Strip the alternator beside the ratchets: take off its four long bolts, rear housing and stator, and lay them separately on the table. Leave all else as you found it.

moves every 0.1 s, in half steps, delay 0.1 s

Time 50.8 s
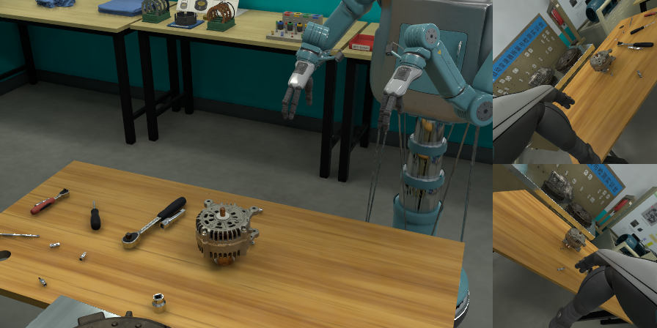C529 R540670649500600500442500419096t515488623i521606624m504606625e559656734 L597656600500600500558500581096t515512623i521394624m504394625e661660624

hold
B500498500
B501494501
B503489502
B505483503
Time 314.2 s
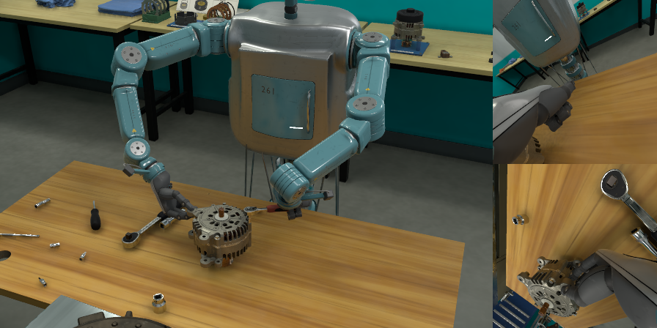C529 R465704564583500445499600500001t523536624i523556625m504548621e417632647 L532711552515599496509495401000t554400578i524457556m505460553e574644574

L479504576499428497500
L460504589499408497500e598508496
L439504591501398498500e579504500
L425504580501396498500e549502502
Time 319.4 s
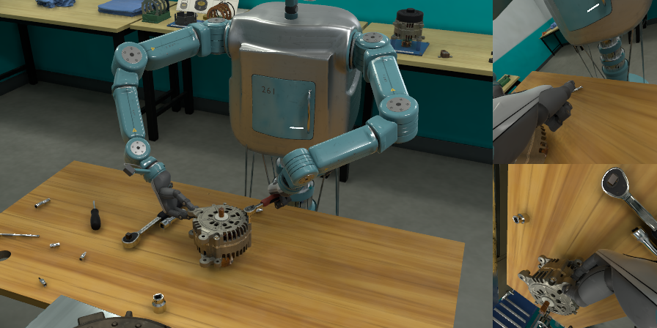C529 R465703564583500445500600499001t523538623i520560626m504549622e417633647 L524711570515599503568492427000t554400578i524457556m505460553e593644572

L417504548502408501500e501490498
L415506532502416501500e476486494
L420508517500424500500
L445506506500448500500
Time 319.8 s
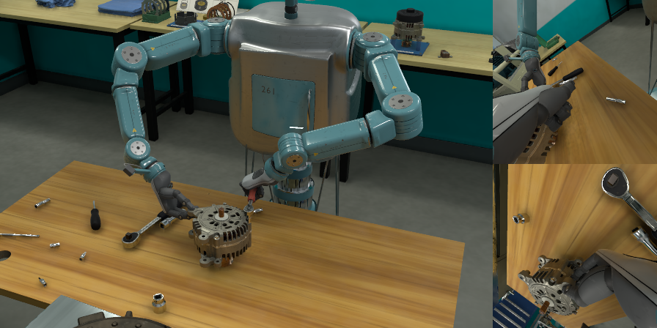C529 R465703564583500445500600499001t523538623i520560626m504549622e417633647 L506711580508599511599493484000t554400578i524457556m505460553e595642572

L498504499503498499500
L548506491501546498500
L577506480501574498500e535528509
Rt500527488i500475489 L584504470503584497500e524532511
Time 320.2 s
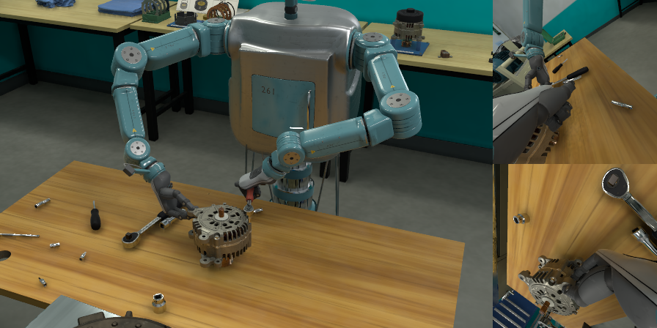C529 R465703564583500445500600499001t523538623i520560626m504549622e417633647 L508711580509599510598494479000t554400578i524457556m505460553e594641571

L586504451503594497500e496522505
L583504432503604497500e463508499
L573502415504608495500e429500497
L556504405504606495500e395496499
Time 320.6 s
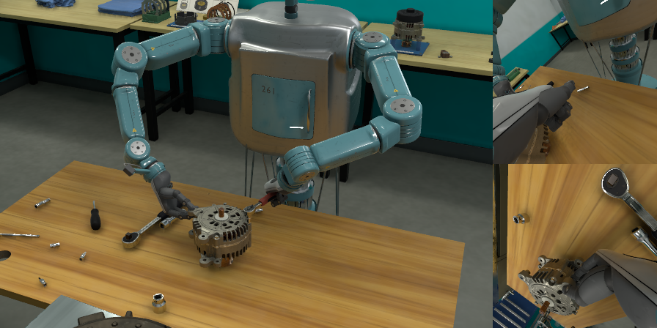C529 R465703564583500445500600499001t522538623i519560626m504549622e417633647 L526711568514599503563493422000t554400578i524457556m505460553e596645572

L534504410504594495500e378494509
L518502425502576495500e375496519
L505504474502528496500e448500509
L495504531502474496500e537504495
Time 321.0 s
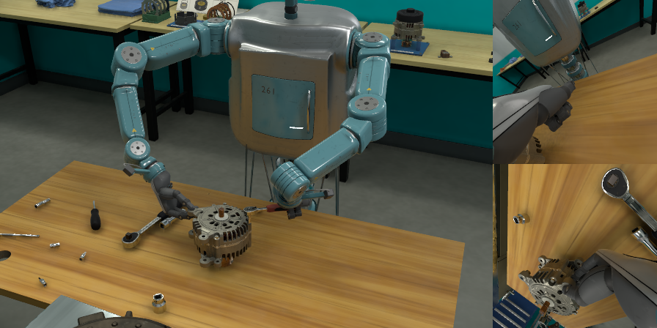C529 R465703564583500445500600499001t522538623i519560626m504549622e417633647 L532711552515599496509494401000t554400578i524457556m505460553e575644573

Rt500527487i501474488 L483504571499432497500e595508488
L464506589499410497500e605510495
L443504593501398498500e588508500
L426508583500394500500e558502502
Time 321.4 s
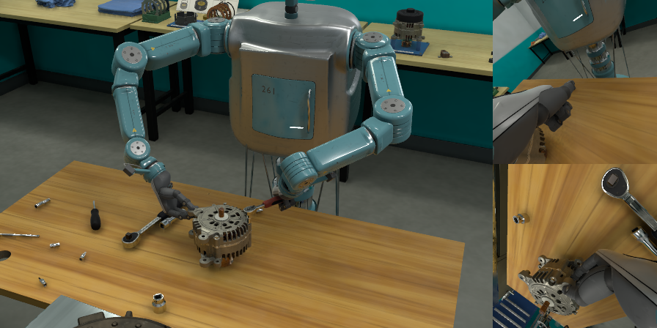C529 R465703564583500445500600499001t522538623i520560626m504549622e417633647 L527711566515599502556493418000t554400578i524457556m505460553e590645572

L420508565500402500500
L419508545502410501500
L419508529502418501500
Rt499526488i499475489 L425510515500428500500
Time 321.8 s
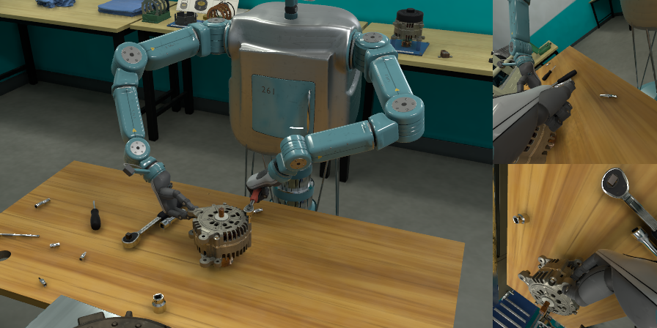C529 R465703564583500445500600499001t522538623i520560626m504549622e417633647 L510711579509599511596494474000t554400578i524457556m505460553e597644572

L456508506501458498500e469490497
L512508499501510498500
Rt496526488i497476489m500499499 L555508490501552498500
L578506478502576496500e530526507
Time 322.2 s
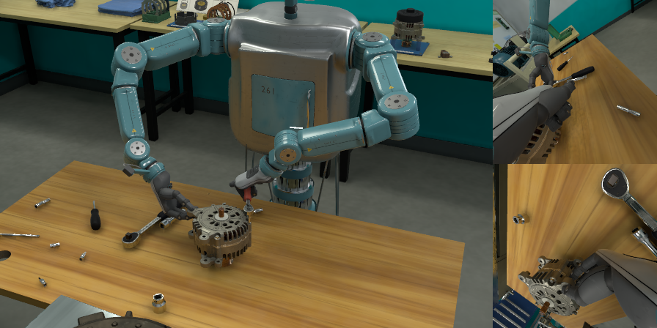C529 R465704564583500445500600500002t523537623i523559626m504549622e417633647 L505711580507599512599494489000t554400578i524457556m505460553e593642571

L584506465502586496500e516532509
L587506447503598497500e489520504
L583504428504606495500e454506499
L570504413504608495500e420498497
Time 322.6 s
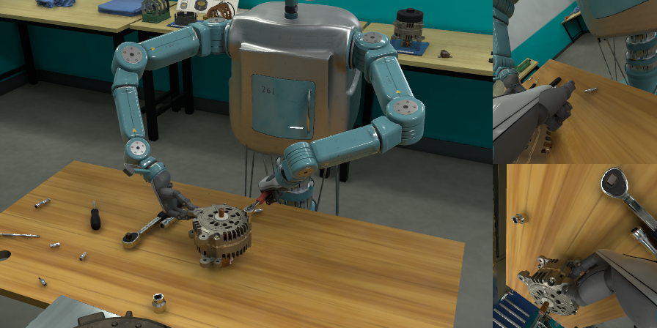C529 R465704564583500445500600500001t523537623i525558626m504548621e417633647 L523711572513599505574494433000t554400578i524457556m505460553e598646573

L553504407504602495500e391492499
Rt498527487m500501501 L532504414502590495500e376490508
Ri495477490m501500500 L514504434502568496500e383492516
L503502484502518496500e464500506
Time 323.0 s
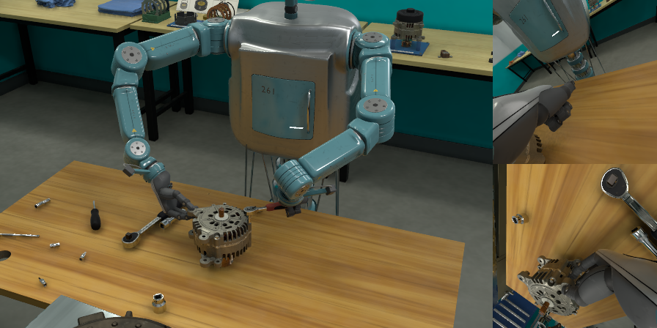C529 R465704564583500445500600500002t523537623i524558626m504549621e417633647 L532711554515599497515494401000t554400578i524457556m505460553e579645573

Rt499527487i496476489m500501500 L494502539500464496500e552506491
L478504578499426497500e602510489
L461504592499408497500e602510498
L440504589501398498500e580510503
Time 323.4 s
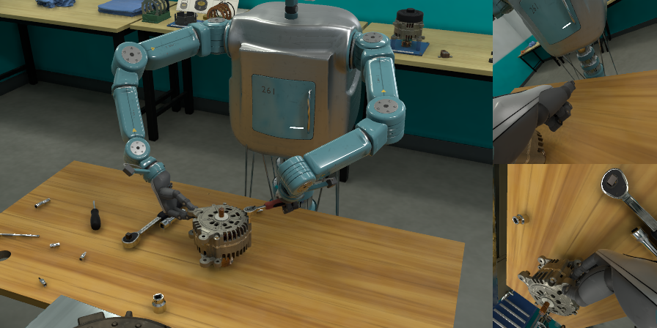C529 R465704564583500445500600500002t522537623i523559626m504549621e417632647 L529711563515599500544493410000t554400578i524457556m505460553e585645572

L425506578500396500500e551506503
L418508560500404500500e522500501
L418506542502412501500e490496498
L420506526502420501500e471492496
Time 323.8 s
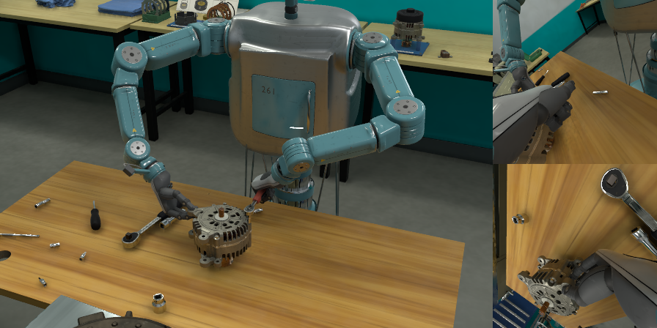C529 R465704564583500445500600500002t522537623i523558626m504549621e417633647 L513711578511599509592493462000t554400578i524457556m505460553e598646573

L424508512500428500500
L463506503501466498500
L521508498501520498500
L567506488501562498500
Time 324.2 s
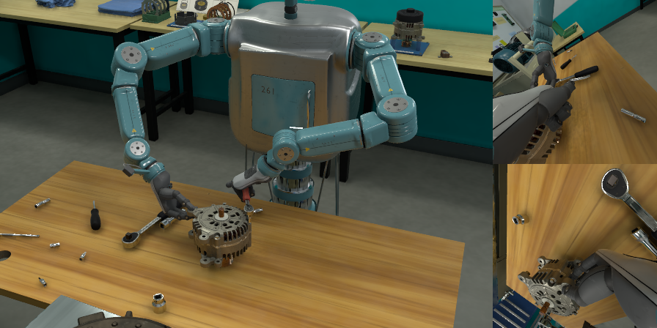C529 R465704564583500445500600500002t522537623i523558626m504549621e417632647 L502711581506599513600494497000t554400578i524457556m505460553e593644572

L581504475502580496500e527522508
L583506463502588496500
L585504444503598497500
L582502425504606495500
